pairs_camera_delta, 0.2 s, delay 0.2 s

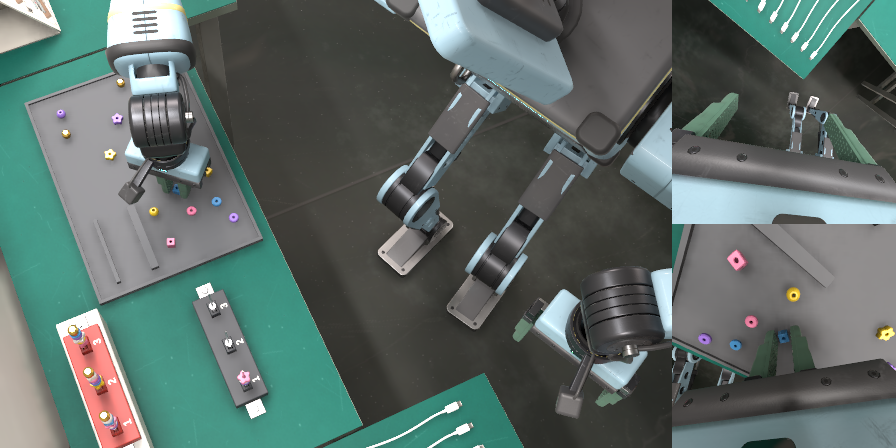R -246 -57 1401, -5 39 92, -96 -28 7, 18. L 270 165 1077, -4 39 92, -77 -60 22, 110. Base. Camera 2099, 4 -39 -92

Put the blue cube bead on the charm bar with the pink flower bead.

R: position x=+0 y=+1 z=+2 rotation rx=-0.1 ry=+0.0 rz=+0.0 | L: position x=+0 y=+0 z=+0 | base forward=+0 left=+0 turn_left=+0.0
